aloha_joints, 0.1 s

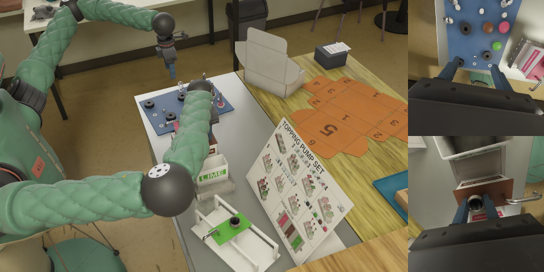R joints 109 22 -106 104 -75 78 -23, 702 65 126, 0 0 -100, -98 -19 0, 33. L joints 129 72 -119 119 105 -92 55, 622 422 204, 0 0 -100, 17 -98 0, 72. Torso joints 522. Camera 597 -959 1082, 8 73 -68, 99 -16 -6
[2.260, 1.249, -2.069, 2.079, 1.825, -1.609, 0.957, 0.66, 1.907, 0.383, -1.845, 1.817, -1.304, 1.357, -0.397, 0.30, 0.522]

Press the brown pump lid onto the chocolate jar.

[2.260, 1.246, -2.068, 2.073, 1.828, -1.611, 0.954, 0.66, 1.889, 0.382, -1.861, 1.822, -1.327, 1.337, -0.391, 0.28, 0.520]
